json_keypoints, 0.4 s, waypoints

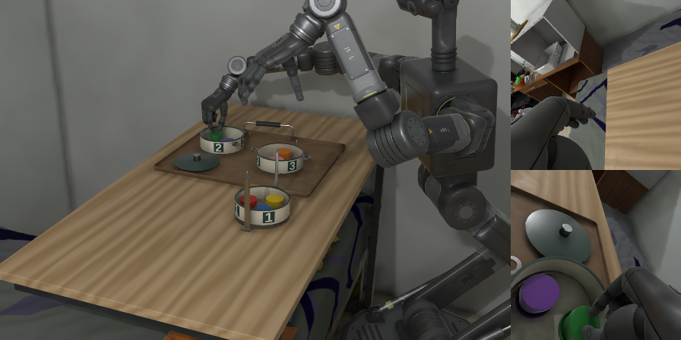R 626 -477 60, 1 -1 -100, 85 53 1, 4, tips 15 33 125, 16 60 126, 7 43 74, -10 40 66, -22 39 60. L 525 317 424, 0 0 -100, -100 0 0, 96, tips 15 12 123, 21 -106 124, 4 -106 125, -13 -107 122, -28 -104 102. Base. Camera 672 1602 832, -8 -91 -41, -100 9 1
{"right": {"points": [624.0, -476.4, 180.2, 615.6, -483.3, 60.1, 635.8, -470.8, 60.3], "thumb": [14.7, 32.7, 124.8], "index": [15.7, 59.7, 125.9], "middle": [6.5, 43.2, 74.2], "ring": [-10.3, 40.0, 66.3], "little": [-21.5, 38.6, 60.0]}, "left": {"points": [524.7, 317.2, 544.0, 466.8, 317.2, 424.0, 582.8, 317.0, 424.1], "thumb": [15.0, 12.0, 123.1], "index": [21.1, -105.7, 124.2], "middle": [4.0, -106.2, 125.3], "ring": [-12.5, -106.9, 121.5], "little": [-28.1, -104.4, 102.2]}, "base": [0.0, 0.0, 0.000]}

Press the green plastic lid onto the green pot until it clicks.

{"right": {"points": [623.7, -476.6, 178.6, 616.9, -482.5, 58.6, 633.9, -472.0, 58.7], "thumb": [15.6, 40.6, 122.0], "index": [16.6, 52.4, 123.0], "middle": [5.9, 43.2, 73.0], "ring": [-9.6, 40.5, 65.1], "little": [-21.5, 39.6, 59.0]}, "left": {"points": [524.4, 317.3, 544.1, 466.6, 317.2, 424.0, 582.6, 317.0, 424.2]}, "base": [-0.1, 0.0, 0.000]}
